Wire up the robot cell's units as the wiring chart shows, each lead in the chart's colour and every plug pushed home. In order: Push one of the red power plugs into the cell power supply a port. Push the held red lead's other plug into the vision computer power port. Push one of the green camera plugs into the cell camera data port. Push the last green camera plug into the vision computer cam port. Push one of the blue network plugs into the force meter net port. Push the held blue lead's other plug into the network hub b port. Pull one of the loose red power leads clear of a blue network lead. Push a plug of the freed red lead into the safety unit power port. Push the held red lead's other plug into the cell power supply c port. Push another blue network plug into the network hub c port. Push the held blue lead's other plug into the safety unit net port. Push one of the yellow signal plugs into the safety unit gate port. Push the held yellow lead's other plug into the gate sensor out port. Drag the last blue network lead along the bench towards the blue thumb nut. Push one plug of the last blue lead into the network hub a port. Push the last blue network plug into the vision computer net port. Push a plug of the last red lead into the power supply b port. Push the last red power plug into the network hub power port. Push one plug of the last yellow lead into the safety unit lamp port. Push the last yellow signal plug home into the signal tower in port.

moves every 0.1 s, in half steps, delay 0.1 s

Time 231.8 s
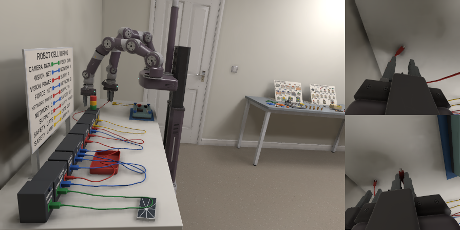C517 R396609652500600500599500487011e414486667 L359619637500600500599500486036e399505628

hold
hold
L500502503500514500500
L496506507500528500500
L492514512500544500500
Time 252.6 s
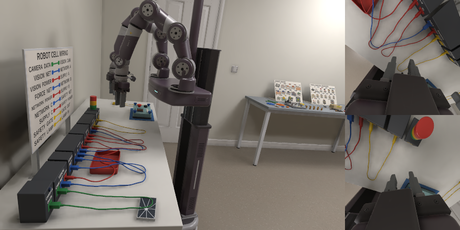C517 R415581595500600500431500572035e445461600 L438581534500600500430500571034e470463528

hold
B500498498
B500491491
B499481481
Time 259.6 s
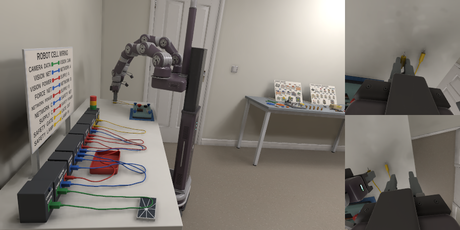C517 R390606725480598498487500599035e443494719 L395616694499600501484499599012e429504665

R494560429 L531460425
R500548456 L524470444
R501530482 L517480464
R501514496 L511490483
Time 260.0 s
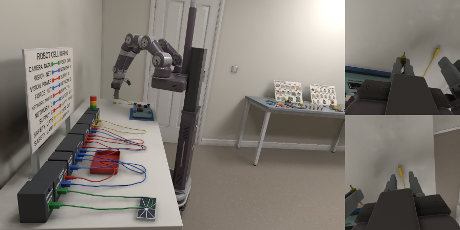C517 R389616715480598498487499599035e440502713 L399609683499600501484499599011e430493659

hold
R501498499 L501498499
hold
R501500499
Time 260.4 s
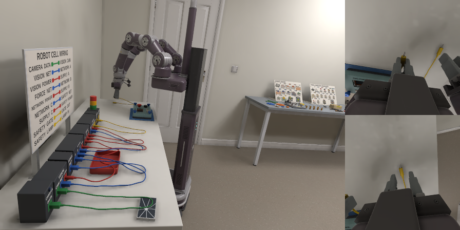C517 R389617715480598498487500599035e440502713 L400609681500600500484500599011e430493659

R503510497500498500500
R506520497500496500500
R507532495499494501500
R508540494499494501500
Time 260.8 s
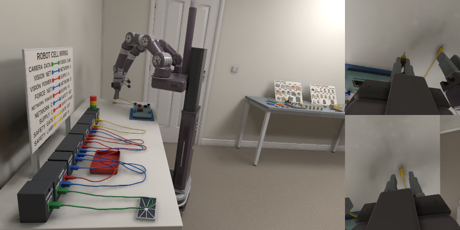C517 R390622714479598497485500599035e439506713 L400609681500600500484500599011e430493659

R506536497500496500500
R504526498500498500500
R503518500
R501512499
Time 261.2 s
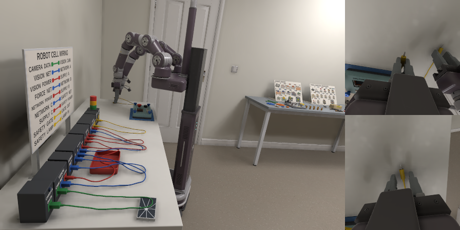C517 R391629714480598496483500598035e438512713 L400609681500600500484500599011e430493659

R501504499
hold
hold
hold
R501498499500500500465
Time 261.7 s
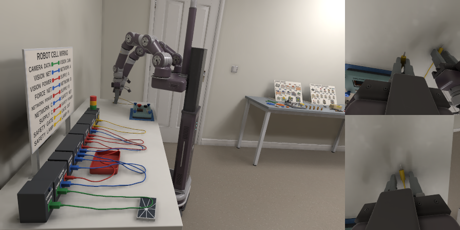C517 R391629714480598496483500598035e438513713 L400609681500600500484500599011e430493659

hold
hold
hold
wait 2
R503488500 L493490496
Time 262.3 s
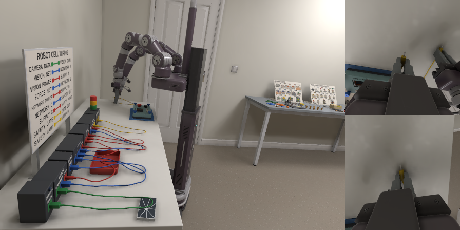C517 R391629714480598496483500598011e438513713 L400609681500600500484500599011e430493659

R503474500 L480480492500502500500
R501456501 L463464487500504500500
R500440503 L448450482500506500500
R501426514500502500500 L435436476500508500500
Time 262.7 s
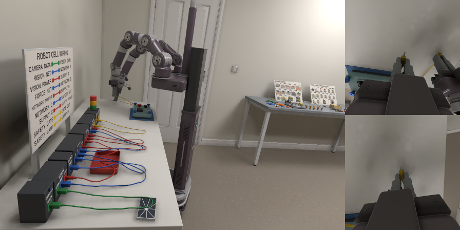C517 R390621714479598496483500598011e440505714 L392602679500600501487499599011e428490655

R500418530 L424426474500510500500
R498420552501504499500 L418424474500510503500
R496424572501508499500 L417424475502510507500
R495430585500510500500 L420424475505510515500
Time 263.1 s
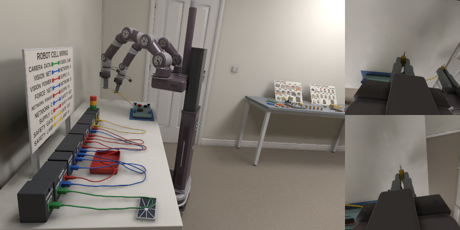C517 R390604725479598497486500599011e444492719 L374586673498600502495498600011e425485647

R494430592500510500500 L427428471507510520500
R493430594501510501500 L449438458503512514500
R493430594503510506500 L475450444500510508500
R491430595506510511500 L512468427496510499500
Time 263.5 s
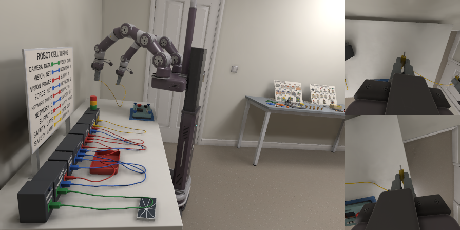C517 R387589745477597499494500600011e449485729 L363572664488599505503495600011e425479640

R493432594508512515500 L543480415493510490500
R495432588508512515500 L561488407494510486500
R500436576508512512500 L569494404492510485500
R512448543505512507500 L571494402494510486500
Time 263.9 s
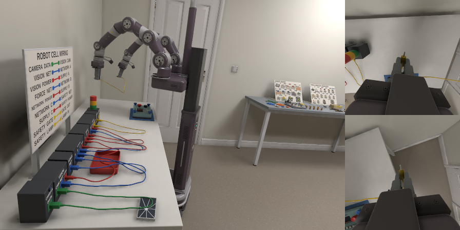C517 R386575764467594505502495600011e455479735 L374570645496600502511499599011e430470630

R524462506501510501500 L571494402495510490500
R542476463497508494500 L571496402497510494500
R556486430492508488500 L571496402499510499500
R565492411491508483500 L569494404499510499500
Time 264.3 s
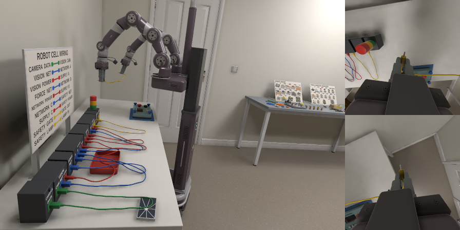C517 R394570758470595506510497599011e461471731 L388569624499600501519499598011e438462620

R569496404492506482500 L568494405497510497500
R567496404494506486500 L561496415497508497500
R567496404495508493500 L552498428499506499500
R567496404497510497500 L536498449499506499500
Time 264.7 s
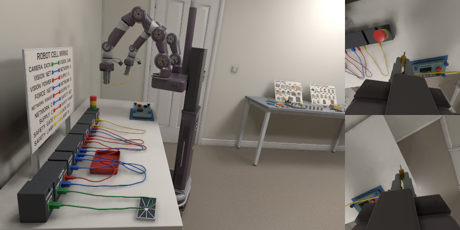C517 R408569738478598504515499599011e468463721 L401568606499600501525499597011e446457611

R567496404497510497500 L524498468
R565496402497508497500 L514498485
R564496407497508497500
R559498415499508499500
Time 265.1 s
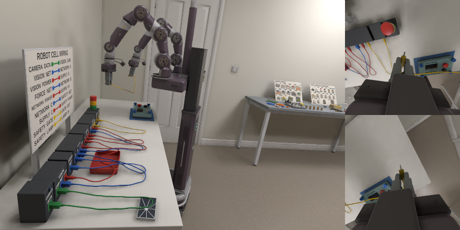C517 R422568718479598506523499597011e477457710 L404568601500600500526500597011e447457609

R549498429497506500500
R536498449497504500500
R524498468
R513500482499502499500
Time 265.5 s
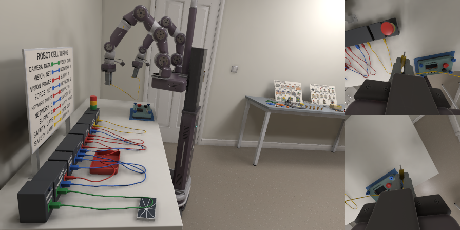C517 R430567706479598506526499597011e483455705 L404568601500600500526500597011e447457609

R505500494
R503500500499500499500
hold
hold
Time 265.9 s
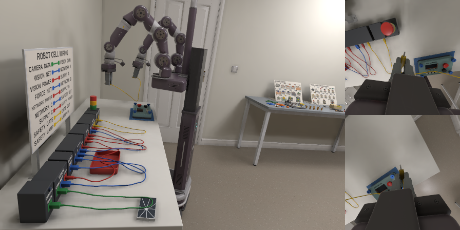C517 R431568705480598506527500596011e483455705 L404568601500600500526500597011e447457609

B500500501
B498504509
B494512523
B490521538
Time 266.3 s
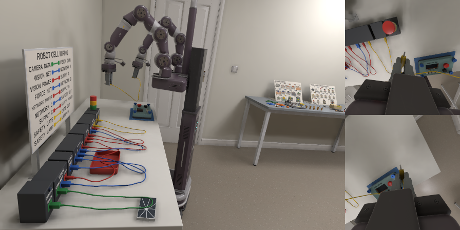C517 R429568702480598504523501597011e482455702 L406568597500600499523501597011e449457605

B487527552
B484532562
B483535568
B483535569
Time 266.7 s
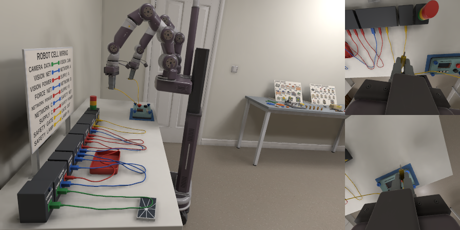C517 R427567666479598501503500600011e478455681 L425568558500600500503500600011e463457580

B483532564
B485529556
B489523545
B493515530
